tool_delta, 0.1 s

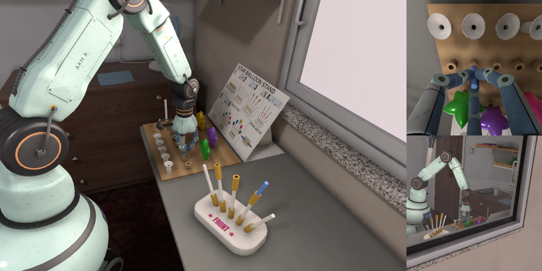R -53 584 783, 0 100 0, 16 0 99, 5, tips 0 -10 146, 9 5 146, -10 6 146. Base. Camera 652, 2 56 83, 100 -3 0

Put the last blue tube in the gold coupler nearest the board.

R500499476500500500495t500507496i490494494m510494494 B500500500
